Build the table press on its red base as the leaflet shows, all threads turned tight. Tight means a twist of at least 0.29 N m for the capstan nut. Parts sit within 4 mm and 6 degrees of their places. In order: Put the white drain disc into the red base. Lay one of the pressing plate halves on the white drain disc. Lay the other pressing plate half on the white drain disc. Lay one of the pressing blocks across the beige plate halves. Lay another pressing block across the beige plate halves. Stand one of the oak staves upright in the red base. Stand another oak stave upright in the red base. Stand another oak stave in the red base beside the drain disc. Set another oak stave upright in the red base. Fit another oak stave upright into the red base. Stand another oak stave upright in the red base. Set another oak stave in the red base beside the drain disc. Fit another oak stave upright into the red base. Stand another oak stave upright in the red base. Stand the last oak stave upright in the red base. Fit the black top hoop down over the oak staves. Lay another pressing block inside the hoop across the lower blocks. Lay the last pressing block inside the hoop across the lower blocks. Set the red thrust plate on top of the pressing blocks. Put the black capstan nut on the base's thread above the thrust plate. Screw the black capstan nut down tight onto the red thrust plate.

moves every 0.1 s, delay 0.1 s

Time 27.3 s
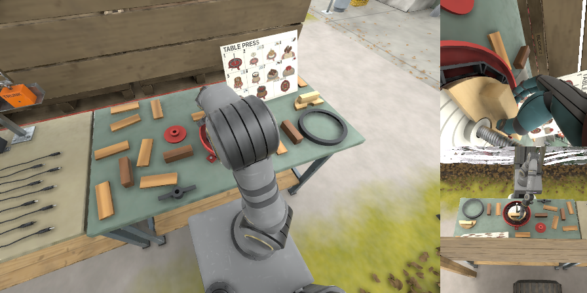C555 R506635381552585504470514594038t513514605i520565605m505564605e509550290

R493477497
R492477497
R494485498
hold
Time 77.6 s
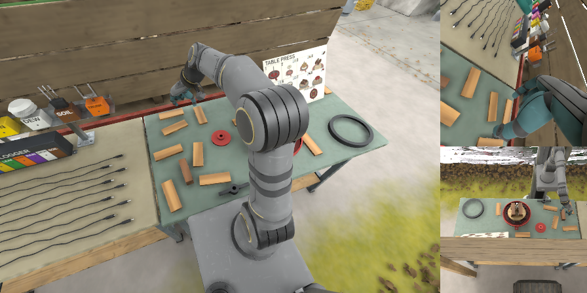C555 R468614377512597521401510510038t513504604i513574605m505537562e521550297

hold
hold
hold
hold
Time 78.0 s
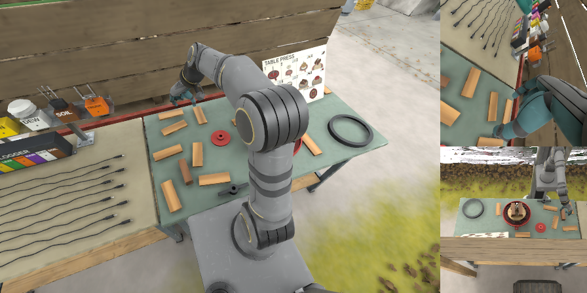C555 R467614376512597521401510510038t513504604i513574605m505537562e520550297

R497513511499506501500
R492527522497512502500
R488541533496518503500
R486546538496520503500
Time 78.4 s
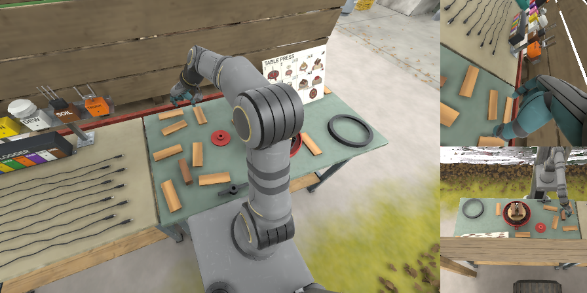C555 R466618380512597519402509516038t513504604i513574605m505537562e519552301

R485548541496522504500
R484548542496522505500
R485549543496522505500
R485549542497522505500
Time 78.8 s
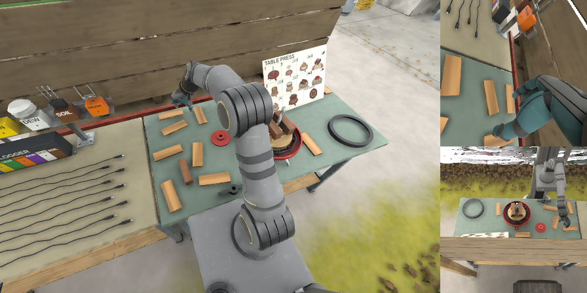C555 R461635394512599510409507541038t513504604i513574605m505537562e512562314

R486550541498523505500
R486551538498523506500
R487553535499523506500
R489553532499522506500
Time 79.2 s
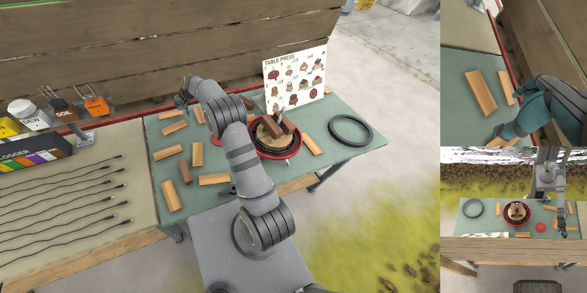C555 R455654408507600502424504565038t513504604i513574605m505537562e503579325

R491548524500519505500
R495539516500515505500
R497523508
hold
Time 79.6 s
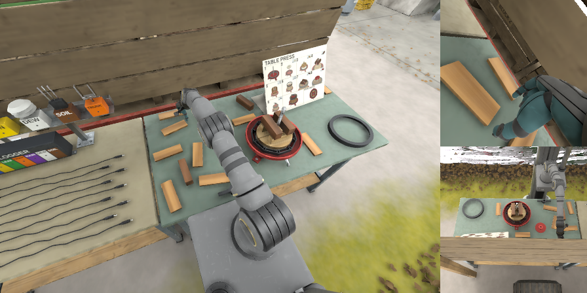C556 R452671417502600500442501581038t513504604i513574605m505537562e498598330

hold
R501500500500501500500
hold
hold
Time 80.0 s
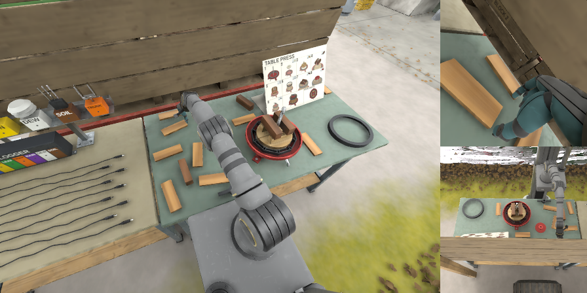C555 R451674418500600500444500583038t513504604i513574605m505537562e497600330

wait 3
R501499500
hold
hold
R501507500
R500516500
R500522500
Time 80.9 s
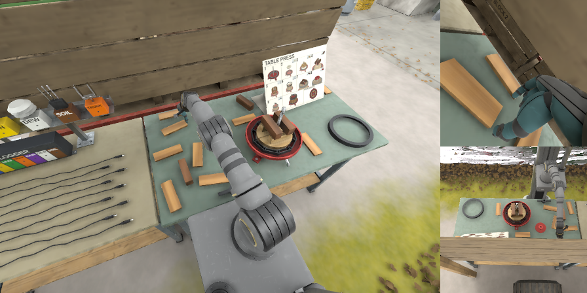C555 R451674418500600500445500583038t513504604i513574605m505537562e497601330

R500522500
R501519500
R501514500
hold
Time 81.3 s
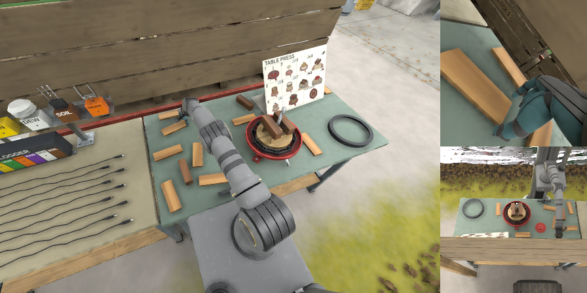C556 R451682418500600500445500583038t513504604i513574605m505537562e497607331

R500502500
hold
hold
Rt500503500i500498500
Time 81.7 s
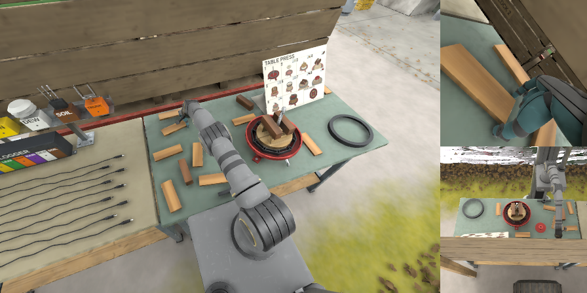C556 R451684418500600500445500583038t513504604i513574605m505537562e498609331

Rt500505500i500496500
Rt500505500i500496500
Rt500505500i500495500
Rt500504500i500496500
Rt500504500i500495500
Rt500501500i500499500
